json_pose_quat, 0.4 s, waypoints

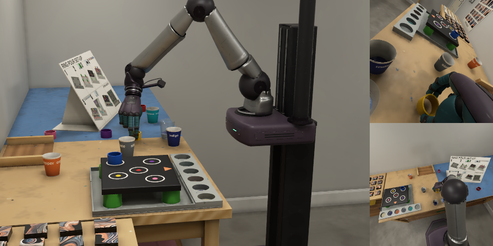R 502 -10 876, 0 0 -100, 26 97 0, 35, tips 15 21 124, 24 71 125, 6 71 125, -10 40 62, -21 39 57. Base. Camera 686 1822 1399, -19 -95 -25, -98 19 1
{"arm": {"position": [0.502, -0.010, 0.876], "rotation": [0.001, -0.132, -0.991, 0.001], "gripper": 0.035, "thumb": [0.015, 0.021, 0.124], "index": [0.024, 0.071, 0.125], "middle": [0.006, 0.071, 0.125], "ring": [-0.010, 0.040, 0.062], "little": [-0.021, 0.039, 0.057]}, "base": [0.000, 0.000, 0.000]}

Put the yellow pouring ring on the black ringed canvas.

{"arm": {"position": [0.517, 0.063, 0.961], "rotation": [-0.001, -0.132, -0.991, 0.000], "gripper": 0.021, "thumb": [0.016, 0.033, 0.122], "index": [0.023, 0.065, 0.124], "middle": [0.006, 0.065, 0.123], "ring": [-0.010, 0.040, 0.058], "little": [-0.021, 0.040, 0.054]}}
